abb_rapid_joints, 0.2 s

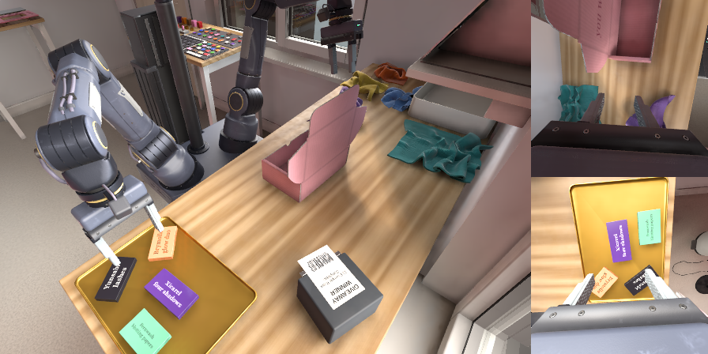R joints 0 10 -22 73 -11 84 -26, 440 -428 143, 13 2 -99, 7 -100 -1, 86. L joints 8 -2 13 77 -10 86 -91, 424 279 249, 34 -17 -92, -94 0 -34, 50. Torso joints 249. Base. Camera 854 -476 606, -52 51 -68, 72 70 -3
T_ROB_R: MoveAbsJ [-0.4,10.3,-21.9,72.7,-11.2,83.8,-26.3], vmax, fine, tool0;
T_ROB_R: g_MoveTo 85.8;
T_ROB_L: MoveAbsJ [7.6,-2.2,12.9,76.8,-10.3,86.1,-90.8], vmax, fine, tool0;
T_ROB_L: g_MoveTo 50.4;
Set_torso [249.4];
Set_base [0.0,0.0,0.0];

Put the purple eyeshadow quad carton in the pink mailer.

T_ROB_R: MoveAbsJ [2.1,12.2,-21.6,77.3,-7.8,73.0,-30.0], vmax, fine, tool0;
T_ROB_R: g_MoveTo 67.6;
T_ROB_L: MoveAbsJ [7.6,-2.3,12.9,76.9,-10.3,86.1,-90.8], vmax, fine, tool0;
Set_base [0.0,0.1,0.0];
